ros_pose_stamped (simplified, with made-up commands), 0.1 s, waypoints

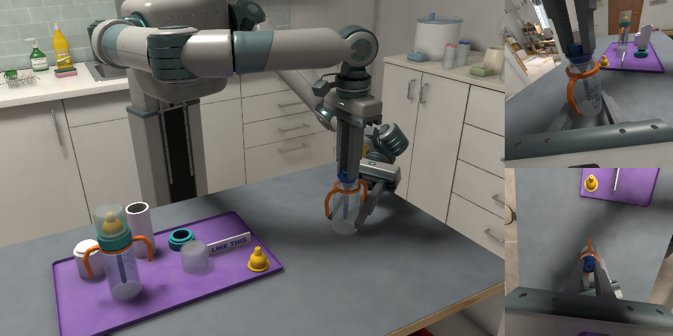R 735 -60 151, 0 0 -100, -96 28 0, 24. L 735 -61 32, 16 -90 -41, -98 -18 0, 57. Base. Camera 1229 -753 563, -68 59 -43, 67 74 -4
right_pose: {position: {x: 0.7350, y: -0.0596, z: 0.1510}, orientation: {x: -0.600, y: 0.800, z: 0.003, w: 0.000}}
right_gripper: {position: 0.0237}
left_pose: {position: {x: 0.7351, y: -0.0606, z: 0.0323}, orientation: {x: 0.643, y: -0.539, z: 0.419, w: 0.349}}
left_gripper: {position: 0.0568}
base: {forward: 0.0000, left: 0.0000, turn_left: 0.000}

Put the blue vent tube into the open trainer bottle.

right_pose: {position: {x: 0.7348, y: -0.0596, z: 0.1424}, orientation: {x: -0.600, y: 0.800, z: 0.003, w: 0.001}}
right_gripper: {position: 0.0199}
left_pose: {position: {x: 0.7351, y: -0.0609, z: 0.0323}, orientation: {x: 0.644, y: -0.538, z: 0.418, w: 0.348}}
left_gripper: {position: 0.0529}
base: {forward: 0.0003, left: 0.0005, turn_left: 0.000}
